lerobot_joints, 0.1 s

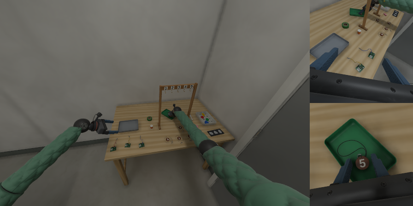R joints 46 12 -31 43 -148 45 -5, 1095 -221 789, 60 16 -79, 25 -97 0, 47. L joints 9 51 -16 116 80 -53 146, 705 296 1023, 45 -69 -57, -84 -54 -2, 110. Torso joints 850. Camera 153 1 1626, 82 -2 -57, -3 -100 0
{"right_j1.pos": 46.0, "right_j2.pos": 11.7, "right_j3.pos": -30.6, "right_j4.pos": 43.5, "right_j5.pos": -147.8, "right_j6.pos": 44.6, "right_j7.pos": -4.8, "right_grip.pos": 43, "left_j1.pos": 9.2, "left_j2.pos": 51.3, "left_j3.pos": -16.0, "left_j4.pos": 115.5, "left_j5.pos": 80.4, "left_j6.pos": -53.0, "left_j7.pos": 145.5, "left_grip.pos": 100, "t1.pos": 850.0}

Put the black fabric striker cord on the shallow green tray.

{"right_j1.pos": 44.8, "right_j2.pos": 13.4, "right_j3.pos": -30.7, "right_j4.pos": 48.9, "right_j5.pos": -148.4, "right_j6.pos": 47.9, "right_j7.pos": -2.6, "right_grip.pos": 43, "left_j1.pos": 9.2, "left_j2.pos": 51.3, "left_j3.pos": -16.0, "left_j4.pos": 115.6, "left_j5.pos": 80.4, "left_j6.pos": -53.0, "left_j7.pos": 145.6, "left_grip.pos": 100, "t1.pos": 850.0}
